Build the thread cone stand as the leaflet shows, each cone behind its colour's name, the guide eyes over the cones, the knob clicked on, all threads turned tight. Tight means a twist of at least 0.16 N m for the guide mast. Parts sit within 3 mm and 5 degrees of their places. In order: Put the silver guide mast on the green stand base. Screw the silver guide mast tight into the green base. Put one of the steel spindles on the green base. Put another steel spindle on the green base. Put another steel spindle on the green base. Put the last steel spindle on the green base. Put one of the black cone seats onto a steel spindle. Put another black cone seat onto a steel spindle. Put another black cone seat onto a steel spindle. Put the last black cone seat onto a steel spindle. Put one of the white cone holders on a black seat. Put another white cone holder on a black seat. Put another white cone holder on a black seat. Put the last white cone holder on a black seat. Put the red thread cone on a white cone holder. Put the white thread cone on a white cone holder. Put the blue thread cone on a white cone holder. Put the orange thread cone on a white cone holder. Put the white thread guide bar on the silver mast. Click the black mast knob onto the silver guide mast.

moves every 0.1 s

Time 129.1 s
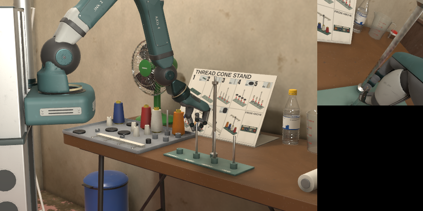C511 R533594640498597526600500505000t515537624i516554625m507545563e479461610

R500507500
R501508500
R500507500
R500505500
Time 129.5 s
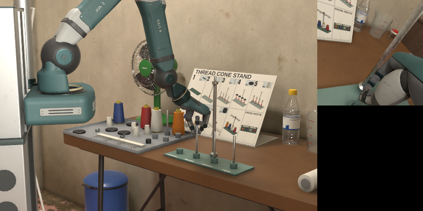C511 R534597640498597526600500505000t515537624i516554625m507545563e481463611

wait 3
Rt501505499i501495499
Rt500501500i500499500
Rt500498500i500502500
Rt500496500i499504500
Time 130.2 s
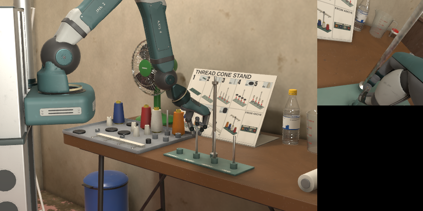C511 R534597640498597526600500505001t515535624i516556625m507545563e481463611

Rt500493500i499508500m500500502
Rm500500504
Rt500497500m500500505
Rm500499507
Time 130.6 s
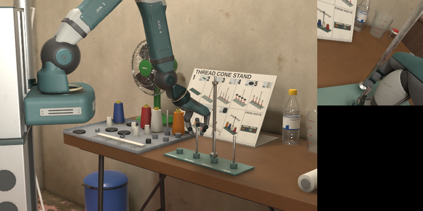C511 R534598640498597526600500505010t515529624i515563626m507545567e481463611

R499492500
R498477502500499499500m500500502
R489468509500497499500m500500502
R477467519500493500500
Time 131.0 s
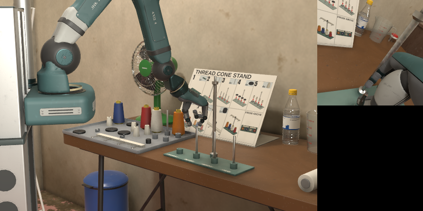C511 R531588642498597526600499508010t515529624i515564626m507544572e475458609

R467476529500490500500
R461488536500487500500m500500502
R460497541499485500500
R463500545499483500500
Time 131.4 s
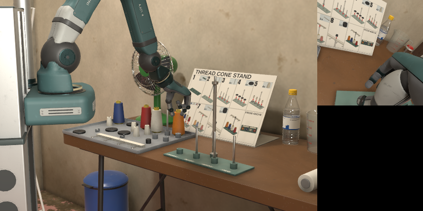C511 R517583654495597525597499524010t515529624i515564626m507544574e464453612

R468500550498482500500
R474500553497482499500
R482500556497481498500
R489500559496482497500
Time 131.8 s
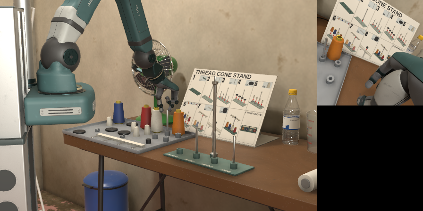C511 R507583674491598518588499548010t515529624i515564626m507544574e460454620

R496500561496482497500
R500499561495483496500
R502499561495483495500
R502499561496484495500
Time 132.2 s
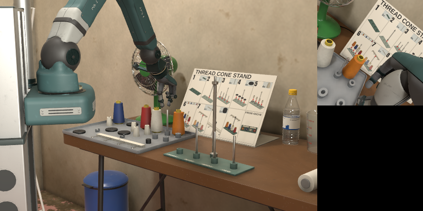C511 R507583698493599509573499569010t515529624i515564626m507544574e461460631

R503500560496484495500
R503500559496485495500
R502504550497487496500
R501512535498491497500
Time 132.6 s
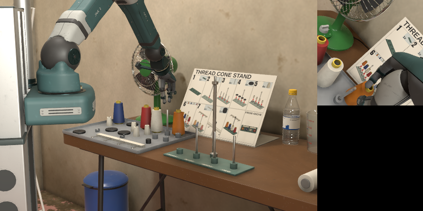C511 R509584723499600500555500583010t515529624i515564626m507544574e463469642

R501513519499495498500
R501508508
hold
hold
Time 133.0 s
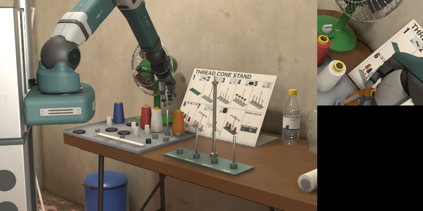C511 R509587726500600500553500585010t515529624i515564626m507544574e464473646

hold
R500512500
R499524499
R500528500
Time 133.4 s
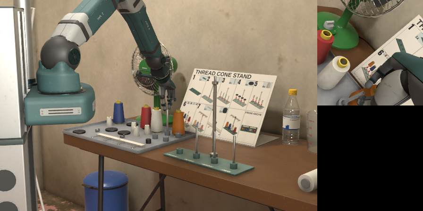C511 R509594726500600500553500585010t515529624i515564626m507544574e465476648

R500523500
R500514499
hold
hold
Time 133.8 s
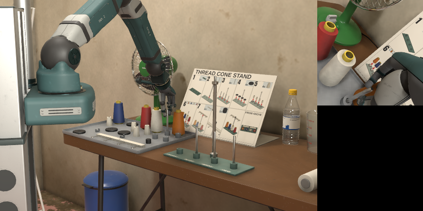C511 R509598726500600500553500585010t515529624i515564626m507544574e466480650

hold
Rt500504500i500494500
hold
Rt500504500i501494500
Rt500504500i501494500
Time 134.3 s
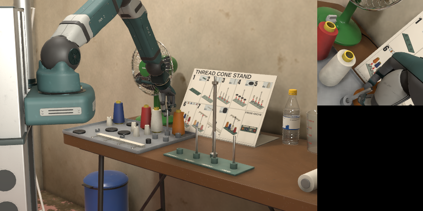C511 R509598726500600500553500585003t515533624i516558626m507544574e466480650

Rt500504500i501494500
Rt500504500i501494499
Rt500501500i500497499
Rt501505498i501494497m500500498
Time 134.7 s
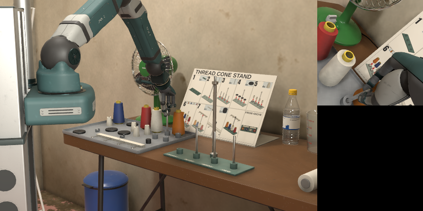C511 R509598726500600500553500585000t515534625i516554626m507544574e466479650

Rt501510496i502490496m500500497
Rt501511496i502490496m500500497
R500492500m500500497
R500478500t501509497m500500497
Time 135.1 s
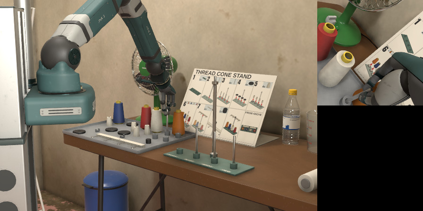C511 R509596726500600500553500585000t515536624i517554625m507544570e466479650

R501468490500501500500m500500497
R504467474500503500500m500500497
R507474460500505500500
R508483451500507500500m500500497
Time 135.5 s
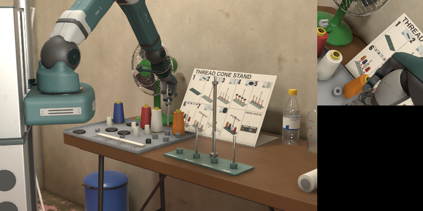C511 R511584714500600501557499582000t515536624i517554625m507544567e464468641

R508489447500508500500
R509492445499508500500m500500497
R510492444499508500500
R511492444499509500500
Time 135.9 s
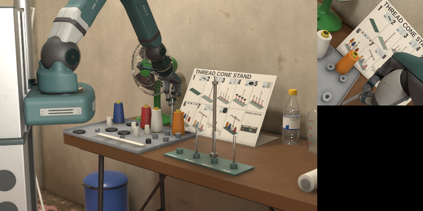C511 R514581695500600501565499576000t515536624i517554625m507544564e462459629

R510492444499510500500m500501499
R511492444499511500500
R511493444499511500500
R511495444499511500500
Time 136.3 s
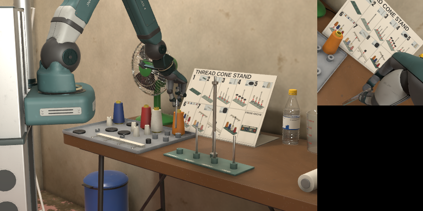C511 R517578672500600501576499565000t515536624i517554625m507545563e460453617

R509505450499510500500
R508520460499509500500
R506530474499506500500
R504532487
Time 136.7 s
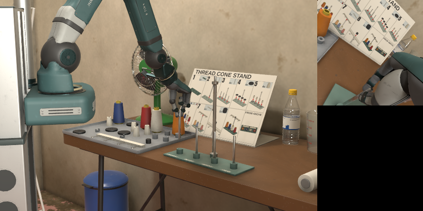C511 R520586656500600500583500556000t515536624i517554625m507545563e464454614

R502524494
hold
R501502499
hold
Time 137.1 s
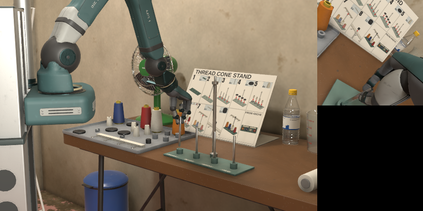C511 R520591655500600500583500555000t515536624i517554625m507545563e469457617

hold
R501501500
R501503500
R501505500
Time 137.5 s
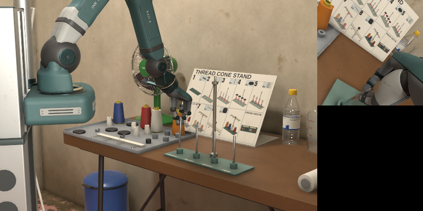C511 R520592655500600500583500555000t515536624i517554625m507545563e470458617

R501505500
R501505500
R501505500
R500503500
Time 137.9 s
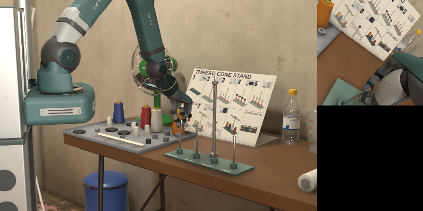C511 R521594655500600500583500555000t515536624i517554625m507545563e472459618

R500501500
Rt502509497i501491497
hold
hold
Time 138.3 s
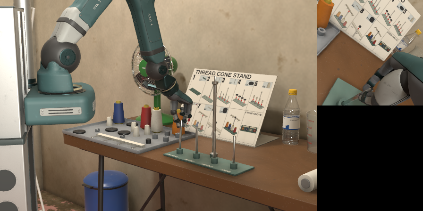C511 R521594655500600500583500555000t516536624i517554626m507545563e472459618

R498503500
R497506499
R497508499
R498508499
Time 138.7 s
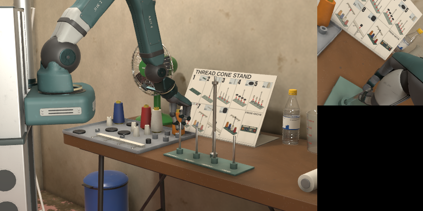C511 R520596655500600500583500555000t516536624i517554626m507545563e473460619

R499505500
hold
R500500500
hold
Rt501507498i501492497
Rt500502499i500497499
Rt500499500i500501500
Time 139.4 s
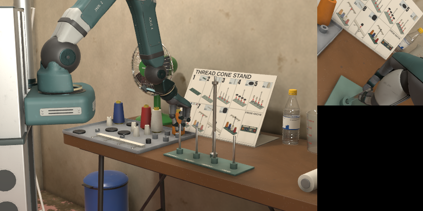C511 R520597655500600500583500555000t516535624i516554626m507545563e474461620

Rt500497500i500503500
Rt500496500i500505500
Rt500493500i499511499m500498503
Rt500496501i499508500m500497505
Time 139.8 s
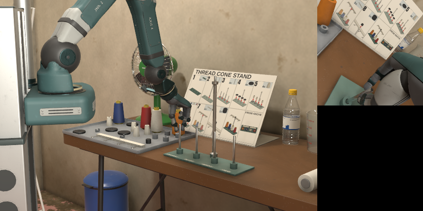C511 R520597655500600500583500555007t516531624i516560625m507544564e474461620

Rt499499500m500500506
R499499501500500500500m500500504
R495494507500498500500
R489490515500495500500m499500502
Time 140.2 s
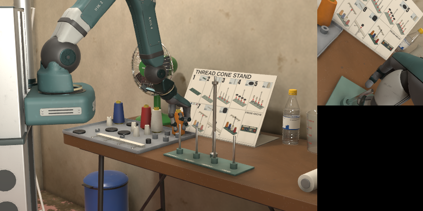C511 R519597656500600500583500556010t515530624i516565625m507543570e473461620

R480494528500491500500t500500501m499500502
R472501538500488500500m500500502
R468505544500487501500m500500502
R467506545500487501500m500500502
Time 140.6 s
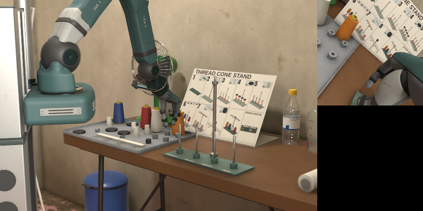C511 R509596670500600500573500568010t515530625i516565625m506543572e468461626

R467506545501487500500m500500502
R466506545501487500500m500501502
R466505546500487500500
R466505545500488500500
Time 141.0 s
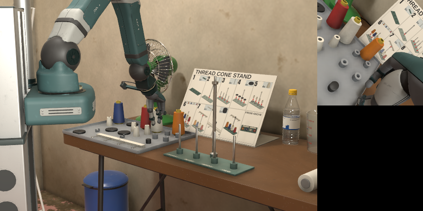C511 R496598688500600500559500581010t515530625i516565625m506543574e463464636

R466505545501488500500
R466506545501489501500
R465506545500489501500
R466505545500489500500
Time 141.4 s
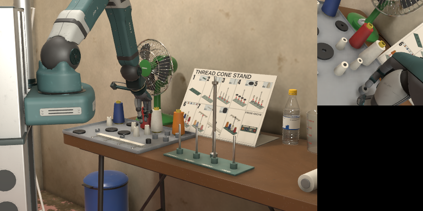C511 R483601706500600499545501589010t515530625i516565625m506544574e457468645

R466505545501490500500
R466506544501491500500
R466506544501491500500
R468506541501492500500
